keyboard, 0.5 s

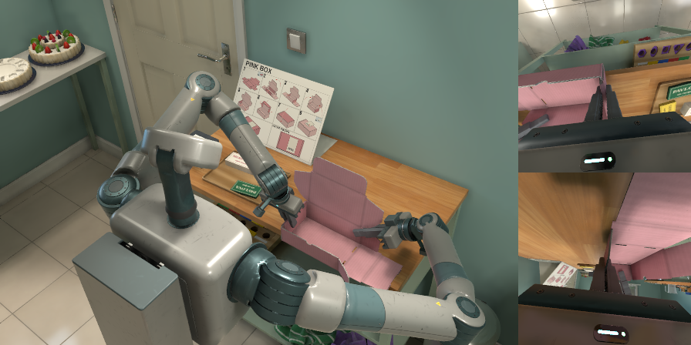R 249 1250 1181, -69 53 49, -61 -5 -79, 3. L 39 1244 1229, 20 94 28, -79 -1 61, 9. Base. Camera 1301, -3 64 77, 100 5 0

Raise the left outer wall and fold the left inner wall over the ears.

R> x3 L> a1 f23 x5
